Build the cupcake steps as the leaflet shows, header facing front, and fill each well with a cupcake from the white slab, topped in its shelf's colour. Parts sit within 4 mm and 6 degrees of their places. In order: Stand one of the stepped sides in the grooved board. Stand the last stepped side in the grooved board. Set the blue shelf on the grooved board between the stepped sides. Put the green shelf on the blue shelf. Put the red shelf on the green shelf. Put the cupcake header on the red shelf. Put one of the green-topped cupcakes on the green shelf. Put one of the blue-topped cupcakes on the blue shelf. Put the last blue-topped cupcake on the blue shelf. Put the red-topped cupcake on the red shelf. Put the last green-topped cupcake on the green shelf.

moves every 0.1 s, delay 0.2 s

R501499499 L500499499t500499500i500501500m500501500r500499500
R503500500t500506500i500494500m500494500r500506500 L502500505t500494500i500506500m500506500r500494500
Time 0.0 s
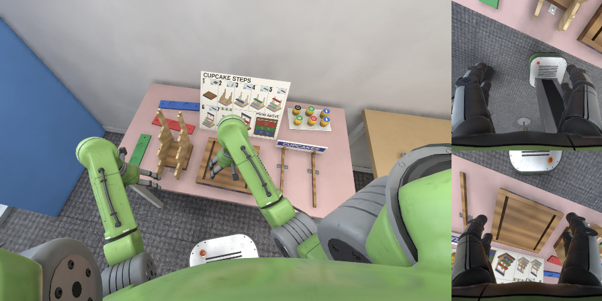C561 R506670325500600500402500482126t518426647i518574647m482574647r482426647e545628262 L421670307500600500598500518126t518574647i518426647m482426647r482574647e451625239

R508501502500501500500t500512500i500489500m500489500r500511500 L503502515t500488500i500512500m500512500r500488500
R513501507500502500500t500511500i500489500m500489500r500511500 L501503520500505500500t500489500i500511500m500511500r500489500
R516501514500504500500t500509499i500490499m500490499r500510499 L498502519500512500500t500491500i500511500m500511500r500489500
R517502521500505500500t500506500i500489500m500489500r500511500 L496501516499516500500t500494500i500511500m500511500r500489500
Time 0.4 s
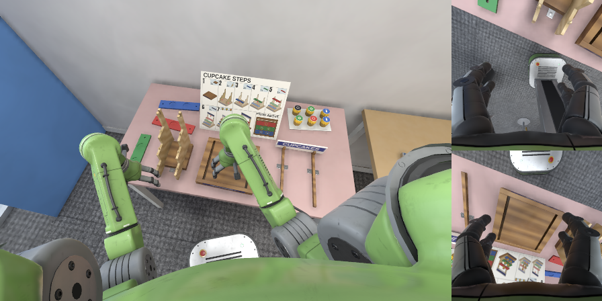C561 R509670326500600500401500483110t518437647i518563647m482563647r482437647e545628262 L422671313500600499599500515109t518563647i518437647m482437647r482563647e449625244

R517502526500505500500t500505500i500489500m500489500r500511500 L495499513499518500500t500495500i500511500m500511500r500489500
R517502529501505500500t500505500i500488500m500488500r500512500 L496498512500519500500t500495500i500511500m500511500r500489500
R518502530501506500500t500507500i500489500m500489500r500511500 L496498511500519500500t500493500i500511500m500511500r500489500
R520501528501506499500t500508500i500489500m500489500r500511500 L497497511499519501500t500492500i500511500m500511500r500489500
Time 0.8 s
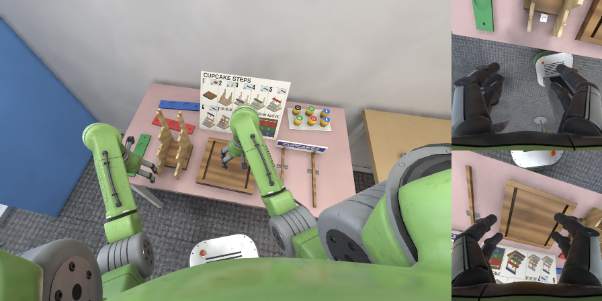C561 R516671337499600499400499491089t518445647i518550647m482550647r482450647e544628268 L420671319500600498599500489089t518555647i518450647m482450647r482550647e447625250

R523501526501506499500t500508500i500488500m500488500r500512500 L499496511499519501500t500492500i500512500m500512500r500488500
R526500523501507500500t500509500i500488500m500488500r500512500 L501496511500519500500t500491500i500512500m500512500r500488500
R529500518501507500500t500509500i500488500m500488500r500512500 L502496511500519500500t500491500i500512500m500512500r500488500
R532500513501506499500t500509500i500488500m500488500r500512500e503499505 L503496510499518501500t500492500i500512500m500512500r500488500e498503513
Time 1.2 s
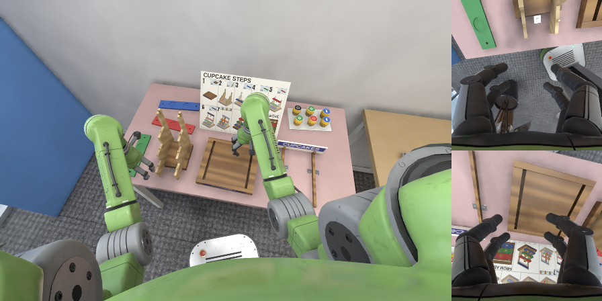C561 R527672350499600500400499502061t518457647i518534647m482534647r482466647e544628277 L419670325499600497590500457061t518543647i518466647m482466647r482534647e445625256

R534499509500506499500t500511500i500489500m500489500r500511500e507502507 L504496510499518501500t500489500i500506500m500506500r500494500e499502508
R534499505500507500500t500512500i500494500m500494500r500506500 L505496510499519501500t500488500i500506500m500506500r500494500
R535498502501507500500t500512500i500496500m500496500r500504500 L506496509499519501500t500487500
R536498498501507500500t500501499i500497499m500497499r500503499 L506497508500519501500t500495499i500510498m500510498r500490498
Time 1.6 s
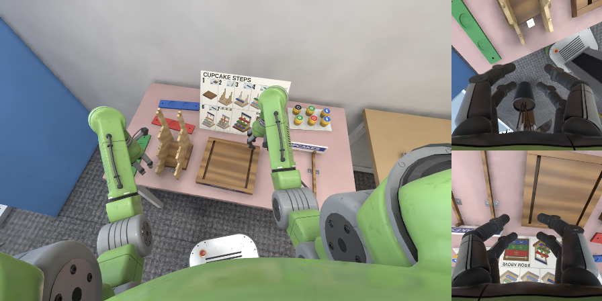C561 R540671354500600500401500510038t518469647i518523647m482523647r482477647e547627280 L420668329496600496577500436041t518531647i518474647m482474647r482526647e445624260

R535499495500507499500t500510497i500482494m500482494r500518494 L507497508500519500500t500485495i500524491m500524491r500476491
R535499494500507499500t500504500i500499500m500499500r500501500 L507497508499518500500t500495498i500505498m500505498r500495498
R535498492500506499500t500503501 L507498508499518501500t500501501i500491502m500491502r500509502
R534498491500506499500t500501500i500502501m500502501r500498501 L507499508500519501500
